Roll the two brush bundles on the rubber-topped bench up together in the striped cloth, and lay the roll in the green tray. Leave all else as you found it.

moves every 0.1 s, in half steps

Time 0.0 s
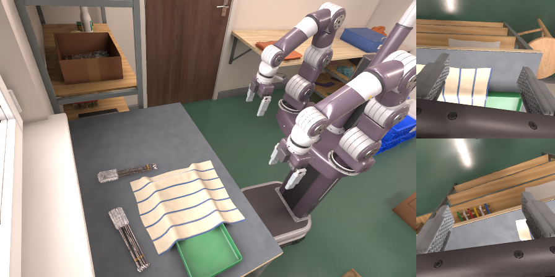C543 R571641458499600500534500406094e622550491 L583648374501600501533500406094e638555396

R501498502 L501498502
B504500502
B514502506
R499500498 L499500498 B528504511
B540506516
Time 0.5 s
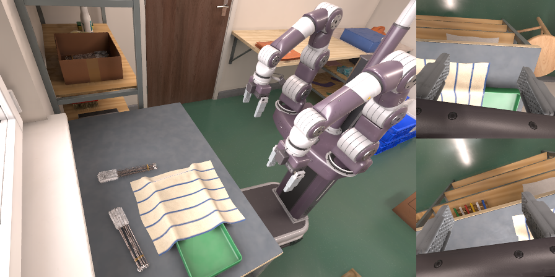C543 R567641455499600499536500407094e617550487 L580648371500600500535500406094e634555393

B550507520
B557508522
B560508524
B560508524
B556508522
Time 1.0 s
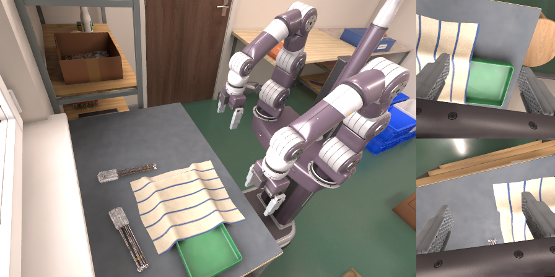C543 R536641429500600500544500410094e587550469 L558648347501600501543500410094e612555377

B548507519
B538505515
B525503511
B512502505
hold
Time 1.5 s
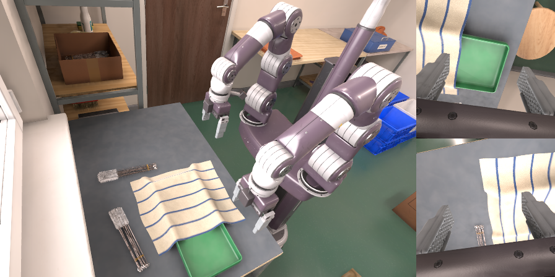C543 R524641416500600500548500412094e571550457 L549648335501600501547500412094e600554366

hold
hold
hold
hold
hold
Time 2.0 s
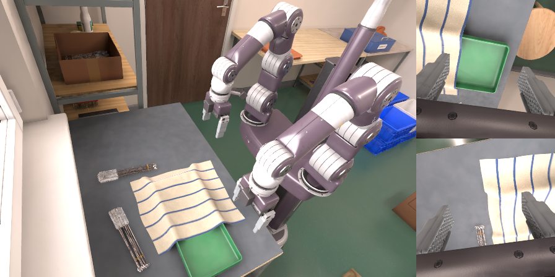C543 R524641417500600500548500412094e570550457 L549648335501600501547500412094e600555366

hold
hold
R501492502e500492500 L501490502e500492500
R501476502e500478500 L501476502e500478500
R501460502e501464502 L500460500e500464500
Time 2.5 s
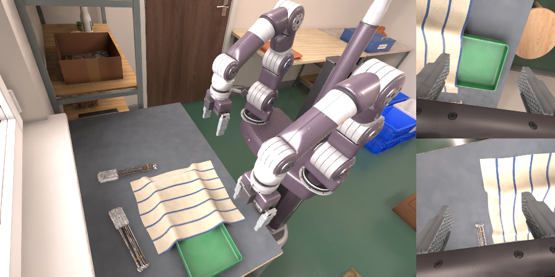C543 R524638417500600500548500412094e571548457 L549645336501600501547500412094e600552366

R503450501e501458502 L503450501e503458501
R503450501e501456502 L503450501e503456501
R501454502e500456500 L501454502e500456500
R500462500e496458498 L501464502e496458498
R500478500e495470496 L501480502e495470496
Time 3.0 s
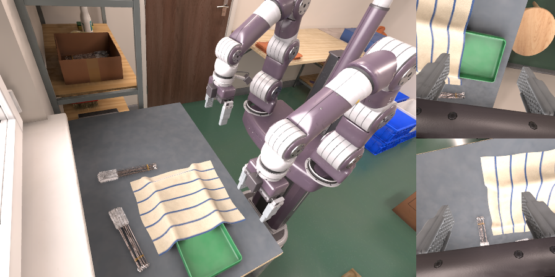C543 R524626417499600500548500412094e571537457 L549633336501600501547500412094e600541366

hold
hold
hold
hold
R503500501500498500476 L503498501500502500476
R503510501500490500500 L503506505501508502500
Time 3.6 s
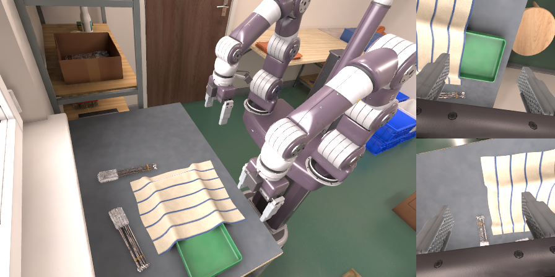C543 R524626417500600500548500412089e570535457 L549633336501600501546500411083e600539366

R500522500498480501500 L501518511504518502500
R498540501497466499500 L504534519506534506500
R500556500496452498500 L505548525508548509500
R499564498496444500500 L504554528508556509500
R497566499496440500500e461510472 L503558530509558511500
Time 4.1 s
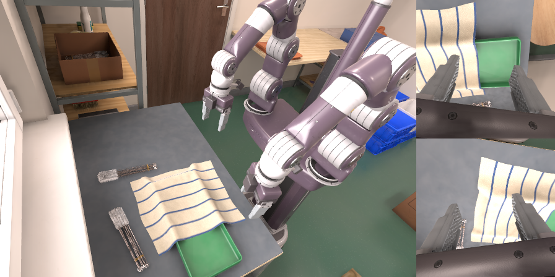C543 R524636416501600498572498431070e565537452 L550642340497600506518507402070e598541364

R498568501496440500500e454514468 L504560532508560514500
R499570498496440500500 L506558531508560514500
R499570498494438501500 L506558531506560515500
R499568498494438501500 L506558531505558518500
R500568500495440503500 L506558531504558519500
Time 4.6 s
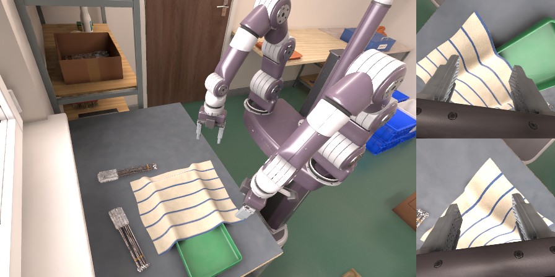C543 R523658416504600495599496488070e552543443 L551660349490598518457512410070e591547360

R500568500493440504500 L504558532504558519500
R499568498492440502500 L504558532505558520500
R497570499493442504500 L506560531503556521500
R497574499495452503500 L505564529502546520500
R500574500495464503500 L506566527502534515500
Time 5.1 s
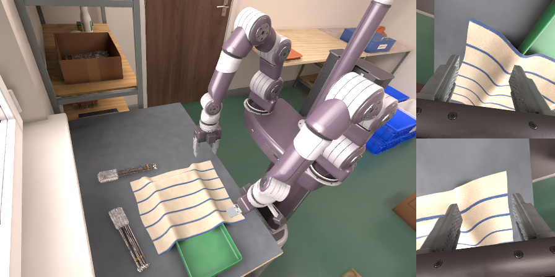C543 R522678415505600492592498540070e539556435 L552678357484595528418503443070e585559356

R500562500497480502500 L506558522500520509500
R500544500498492501500 L504542516
R500522500 L502520508
hold
L501498502500502500500
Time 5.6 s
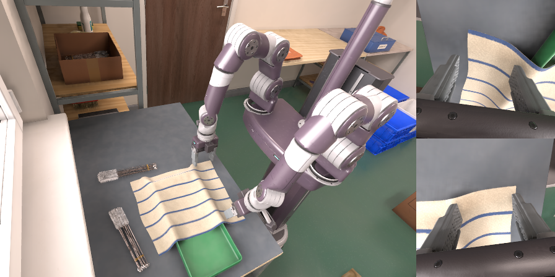C543 R522688415505599491587500549070e535565433 L553688361483594530413500451070e583568355

hold
hold
hold
R503498501
L503498501
R504496500 L503496501
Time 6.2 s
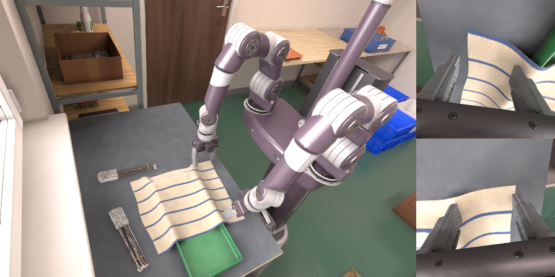C543 R522688415505599491587500549070e536564433 L553688361484594530413500451070e583568355

hold
hold
hold
R507502501500500500460 L505506502500500500460
R513506499 L510514501
R523512496 L513522502
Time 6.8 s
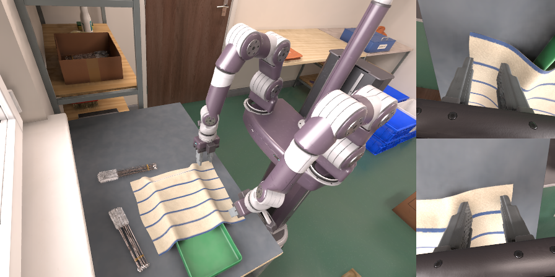C543 R524689415505599491587500549030e537565432 L554689361484594530413501451030e583569355

R529518495 L513528502499500503500
R527522494498500501500 L510524501
R519522496 L505516502
R511518499 L503508501
R504514500 L503508501
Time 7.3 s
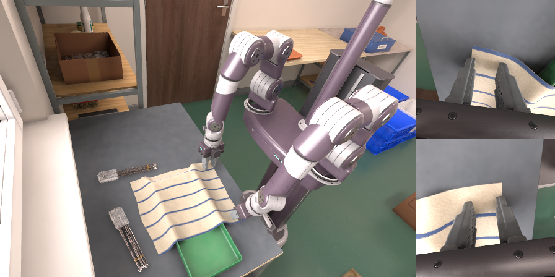C543 R529694414504599491587501548029e540569431 L556694361483594530413499451029e583573354

hold
R503512501
hold
hold
hold
hold
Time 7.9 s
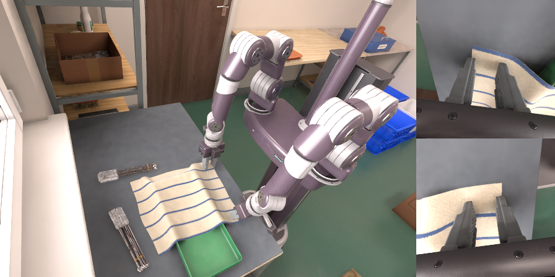C543 R529694414504599491588501548029e540570431 L556694361482594530413499451030e583573354

hold
hold
hold
R497510495499500498490 L497506499499502498490
R493506492499500498490 L494506497499502498490
R491504492499500498490 L490506494500500500490
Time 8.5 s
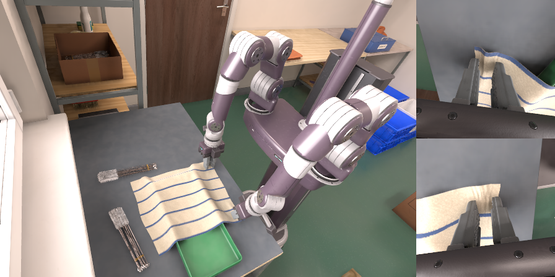C543 R529694414504600491588500548020e539569431 L555694361484594530412500452020e582573354

R487504489499500498490 L486504492500500500490
R488506491499500498486 L486506492500500500492
R489504493 L484504493498500501495
R493504495
R493504495498500501500
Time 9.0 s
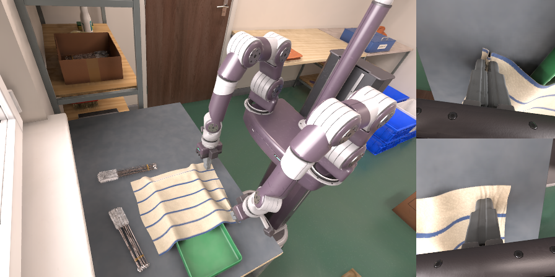C543 R527694412505600491588500548000e537570429 L553693359484594529412500452005e581573353

R496502498 L496502500501500502500
R499500498 L496500500
R499496498 L497496499501500502490
R499490498 L498490501
R500484500 L501486502
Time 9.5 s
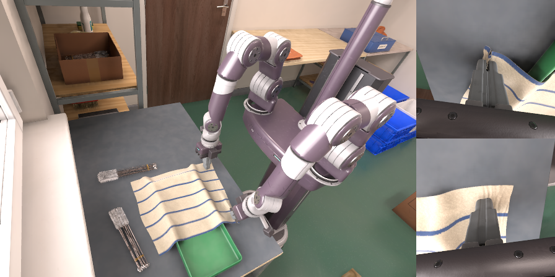C543 R526693412505599491588500548000e538569430 L552692359483594530412500452002e582572354

R503484501 L503484501
R503490501 L503490501
hold
hold
hold
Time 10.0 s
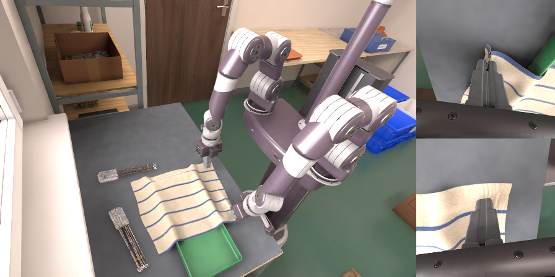C543 R526691412505599491588500548000e538567430 L553691359483594530412500452002e582571354

hold
hold
R501500502
R499500503
hold
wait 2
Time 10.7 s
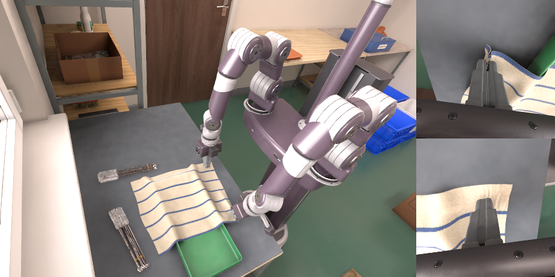C543 R526691412505599491588500548000e538567430 L553691359483594530412500452002e582571354

R504500500499500498530
R506500499496500498500
R509500500494500497500
R512502500494500497500
R512508500494500497500
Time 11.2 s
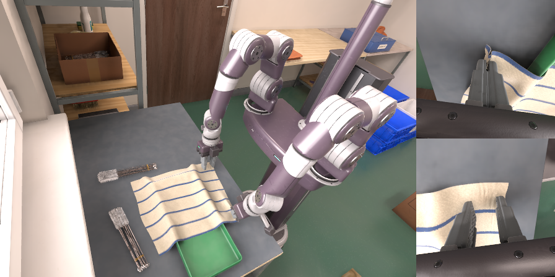C543 R528692412507599487588500548030e540568433 L553691359483594530412500452002e582571354

R509512500
R504512500497500499500
R500510500
R501506502
hold
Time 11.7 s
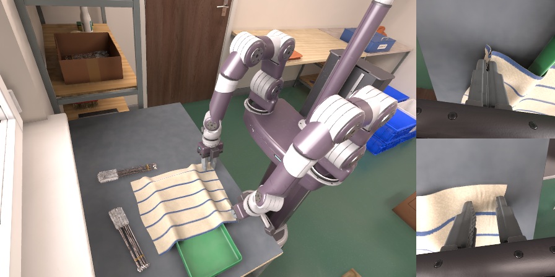C543 R529694412508599485588500548030e541571434 L553691359483594530412500452002e582571354

hold
hold
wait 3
R497504499500500500489
R494504497499500498490
R491504496499500498490
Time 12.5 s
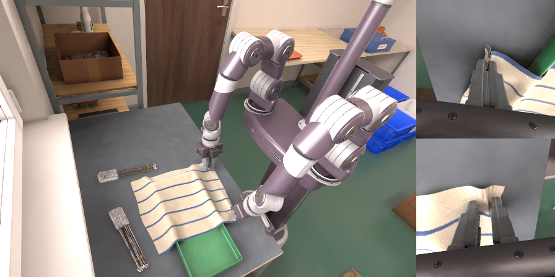C543 R528694412508599485588500548019e540571434 L553691359483594530412500452002e582571354

R487504494498500501490
R486504492499500503491
R489504493500500500495
hold
R498502497498500501500
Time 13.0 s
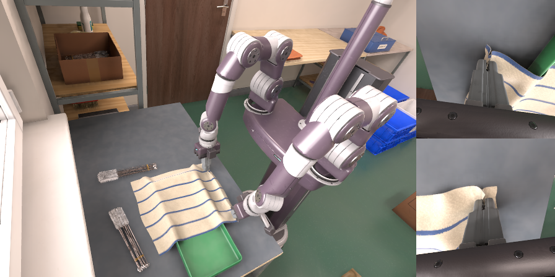C543 R526694410509599485588499548002e538571433 L553691359483594530412500452002e582571354

hold
R499500498
R499494498
R499488498
R500486500
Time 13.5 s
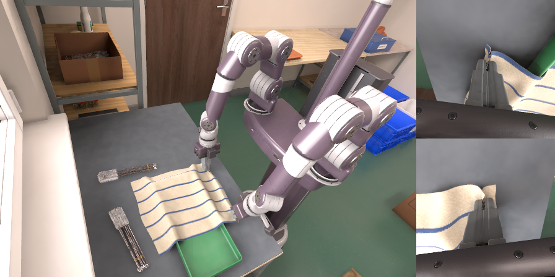C543 R526693410508599485588500548002e539570433 L553691359483594530412500452002e582571354

R501486502
R504490502
hold
hold
hold
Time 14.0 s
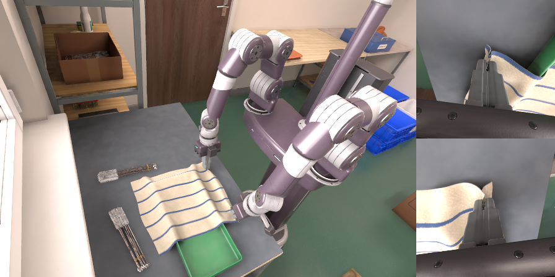C543 R526691410508598485588500548002e539569434 L553691359483594530412500452002e582571354

R498490501505500502500 L500482500499500498500
R498478501514500504500 L497464499500500496500
R497462502522500506500 L490440494502502495500
R495450498527500508500 L482422489500502496500
R485442495527500510500 L469416481494502497500
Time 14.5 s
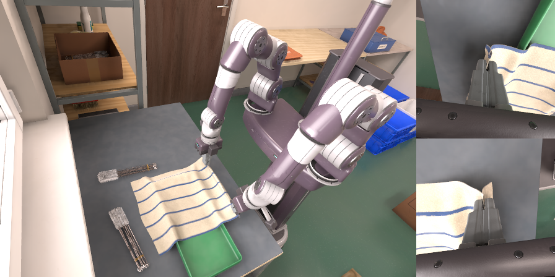C543 R525683410504600499588497548002e538560426 L550679358486594530412502452002e584561356

R474434492524500514500 L454418476487500501500
R460430486515502514500 L442420471481500504500
R446428478506502515500 L435422466478500506500
R436426472499500514500 L429422464477498508500
R432426470496500514500 L428422463478498510500
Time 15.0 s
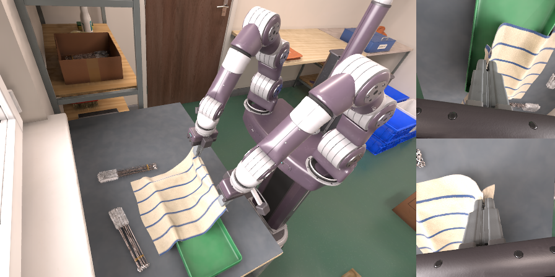C543 R511662402490599507588505547002e545551429 L532656348482598512412490453002e587550362

R432426470495500515500 L430422462478498515500
R432426470494500517500 L430420462479498516500
R431424468490500519500 L430418462481498520500
R431422468490500522500 L432418461482500522500
R429422469491500524500 L429418460483500523500
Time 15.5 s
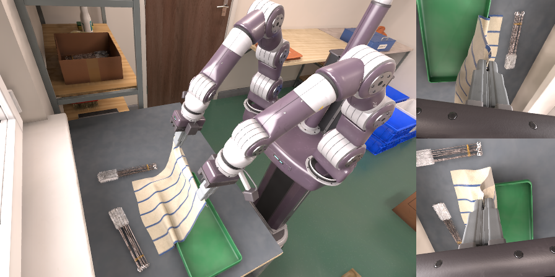C543 R494644393475597499586522546002e547546433 L515637339468595498416471455002e588546364

R429424469491500524500 L429418460483498523500
R429422469491500524500 L430418462482498524500
R429422469489500525500 L430416462483498526500
R429422469489500525500 L431416459484498525500
R429422469489500525500 L431416459485500527500
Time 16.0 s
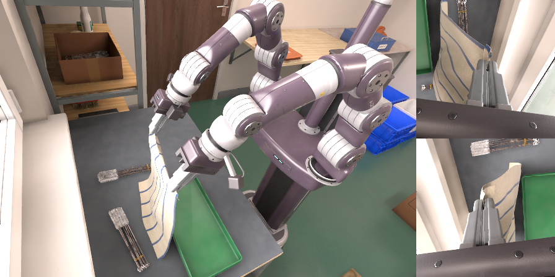C543 R473621382454588488578547542002e547545434 L493614328447583484426446461002e586546364

R429422469489500525500 L433420462485500527500
R429420469487502526500 L439426466486498524500
R430424471489502525500 L455442473489498518500
R437430474491500524500 L471460482492500514500
R454446480492500518500 L487478489
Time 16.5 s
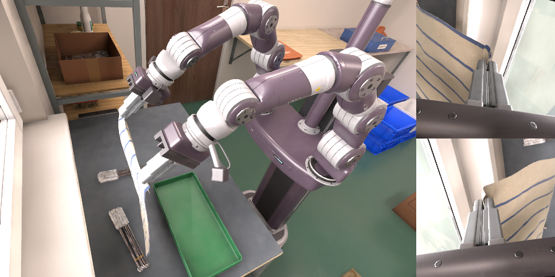C543 R456602373437575480567566535002e543547432 L480599321435572477436431466002e582547362

R470462487494500513500
R485480495
hold
hold
hold
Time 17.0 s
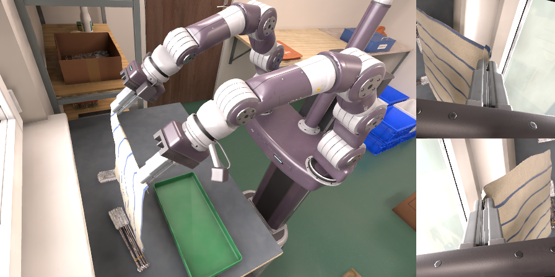C543 R453599372434572478564569534002e542548431 L480599321434572477436431467002e582547362

R500498504
hold
hold
hold
hold
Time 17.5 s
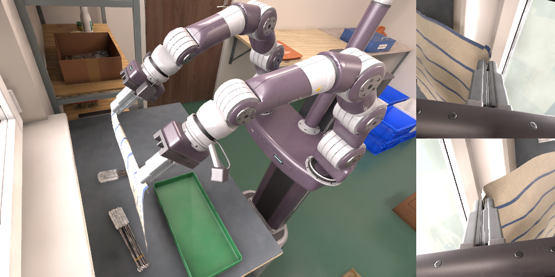C543 R453598372434572478564569534002e542548431 L480599321434572477436431467002e582547362

hold
hold
hold
hold
hold
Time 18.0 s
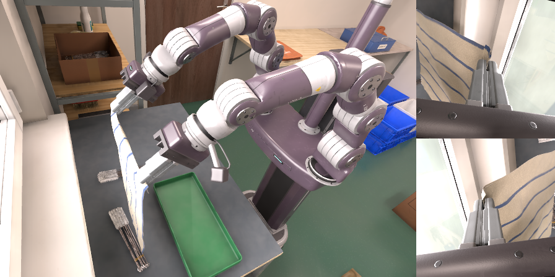C543 R453598372434572478564569534002e542548431 L480599321434572477436431467002e582547362

hold
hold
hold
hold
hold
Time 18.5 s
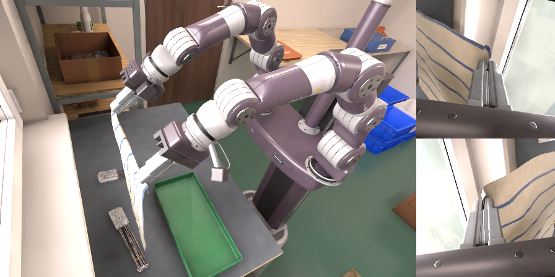C543 R453598372434572478564569534002e542548431 L480599321434572477436431467002e582547362

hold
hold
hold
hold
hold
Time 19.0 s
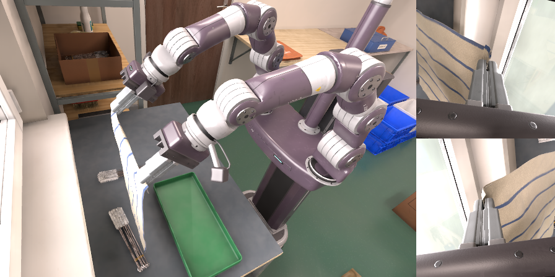C543 R453598372434572478564569534002e542548431 L480599321434572477436431467002e582547362

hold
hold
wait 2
B500496500
B500488500
B500478500
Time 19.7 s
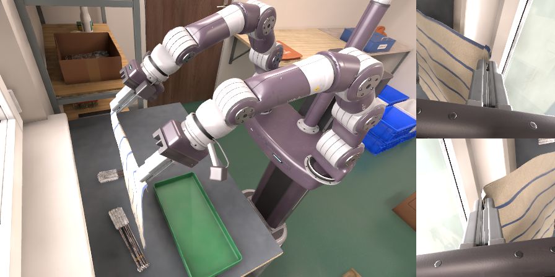C543 R452598374434572478564569534002e541548433 L479599323434572477436431466002e581547363

B500467499
B500457499
B500449500
B500443500
B500438499
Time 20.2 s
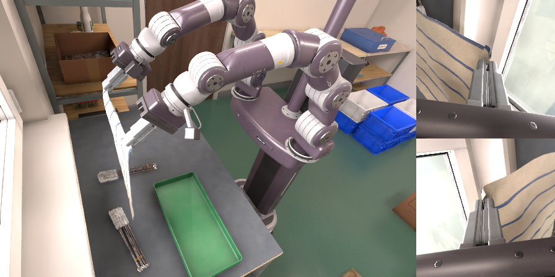C543 R439598398434572478564569534002e530548455 L466599347434572477436431467002e570547385

B500435499
B500434499
B500434499
B500436499
B500440499
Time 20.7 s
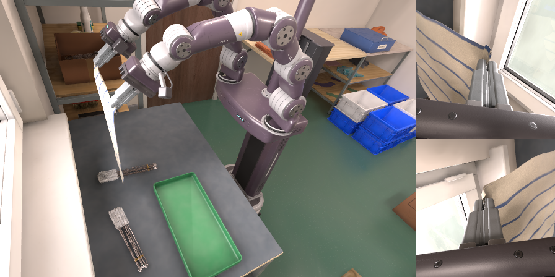C543 R422599431434572478564569533002e513548486 L449599380434572477436431467002e553547416

B500446499
B500454499
B500463500
B500472500
B500482500
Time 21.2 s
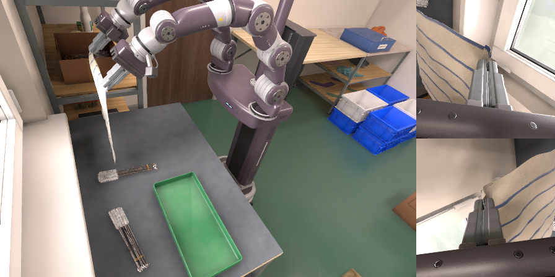C543 R412599450434572478564569533002e502548507 L439599399434572477436431467002e542547437

hold
hold
hold
hold
hold
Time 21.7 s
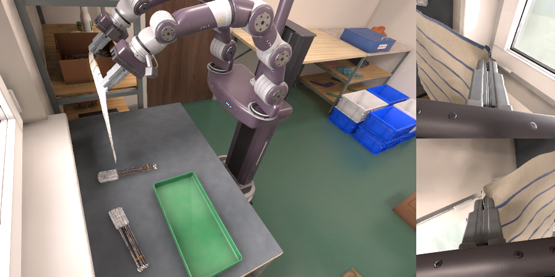C543 R412598450434572478564569533002e501548509 L439599398434572478436431467002e541547439

hold
R502498503 L502498503
R503498501500500500500 L503498501
hold
hold
hold
